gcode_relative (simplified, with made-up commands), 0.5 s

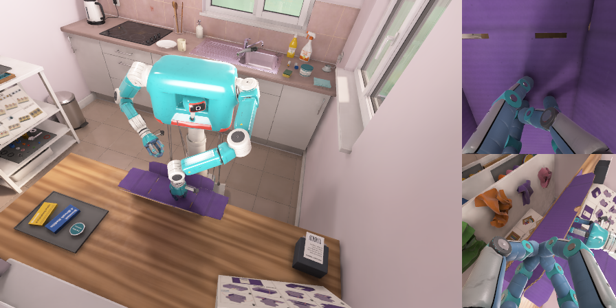R 241 -144 927, 53 69 -50, 73 -7 68, 2, tips 0 -8 119, 6 0 118, 0 7 119, -6 0 119. L 453 17 883, -5 0 -100, 84 55 -4, 0, tips 0 -21 110, 18 0 130, 0 -26 131, -17 0 130. Base. Camera 1042 236 1840, -69 0 -72, -10 99 10

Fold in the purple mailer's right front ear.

T1 G91 G1 X-4.2 Y-5.8 Z-2.7 A-4.3 B-4.3 C1.6 S0.0
T1 M100 (thumb) 0.0 -1.8 1.8
T1 M100 (index) 1.8 0.0 3.2
T1 M100 (middle) 0.0 2.6 3.1
T1 M100 (ring) -3.0 0.0 3.2
T2 M100 (ring) -1.3 0.0 -1.0
